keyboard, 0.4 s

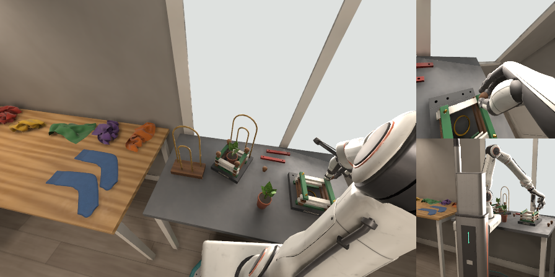R 557 648 415, -1 100 1, 87 0 49, 14, tips 22 49 176, 35 83 178, 8 87 178, -15 61 79, -31 60 72. Base. Camera 792, 0 70 71, 100 0 0

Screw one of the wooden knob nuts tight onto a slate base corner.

> d2 r1 w2 e27 x14 thumb 0 -1 1 index 0 -1 -1
